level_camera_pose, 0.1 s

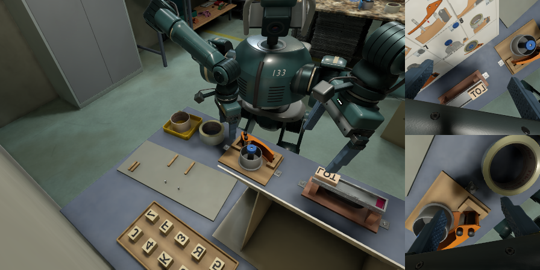R 42 561 602, 0 100 -1, -28 1 96, 80. L 216 385 346, -27 96 -1, -6 0 100, 110. Base. Camera 1513, -5 70 71, 100 7 0
R510640401500600499472501596080 L554596336473596499494500600110 B500500500

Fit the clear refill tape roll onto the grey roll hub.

R503644409501600500468500595106 L554596337
